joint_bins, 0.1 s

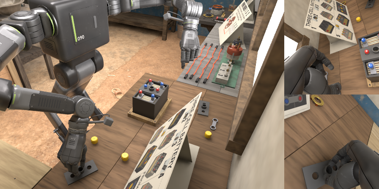R joints 87 60 -124 118 -138 87 -40, 371 -367 26, -1 -1 -100, 39 -92 0, 8, tips 15 30 124, 15 63 125, 7 44 67, -9 40 59, -21 40 53. L joints 97 57 -93 105 103 -55 -15, 464 173 237, 0 0 -100, -49 87 0, 20, tips 15 -22 124, 15 -71 126, 7 -43 74, -10 -40 66, -22 -39 59. Torso joints 343. Base. Camera 780 -587 671, -46 65 -61, 81 58 2

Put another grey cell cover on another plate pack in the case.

132 130 129 132 130 131 125 0 128 128 128 128 128 128 128 128 127 128 128 128 128 129 127 128 128 128 128 128 128 128 53 128 128 128 128 128 128 128 128 128 128 128 128 128 128 128 128 128 128 128
